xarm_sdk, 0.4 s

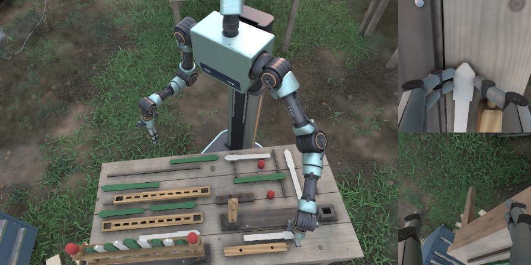R 427 -308 59, 20 -14 -97, -2 99 -14, 126, tips 0 -75 146, 12 74 147, -12 74 147. L 381 622 16, -2 1 -100, 71 70 -1, 28, tips 0 22 144, 12 -23 146, -12 -24 145. Base. Camera 825 564 1323, -38 -41 -82, -65 76 -8
right.set_servo_cartesian([427.5, -308.0, 59.1, -171.6, 11.3, -177.2])
right.set_gripper_position(850)
right.move_thumb(0.0, -74.9, 145.6)
right.move_index(11.5, 73.6, 146.7)
right.move_middle(-11.5, 73.6, 146.7)
left.set_servo_cartesian([380.8, 621.7, 15.6, -179.5, -0.9, 134.6])
left.set_gripper_position(191)
left.move_thumb(0.0, 22.2, 143.8)
left.move_index(11.5, -23.1, 145.6)
left.move_middle(-11.5, -23.5, 145.4)
base.move(0.0, 0.0, 0.0)

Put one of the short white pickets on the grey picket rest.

right.set_servo_cartesian([427.4, -307.9, 59.1, -171.6, 11.4, -177.2])
left.set_servo_cartesian([379.5, 621.8, 47.0, -179.3, -1.4, 134.1])
left.set_gripper_position(89)
left.move_thumb(0.0, 2.2, 136.8)
left.move_index(11.5, -6.3, 140.6)
left.move_middle(-11.5, -7.3, 140.4)
base.move(0.0, 0.1, 0.0)
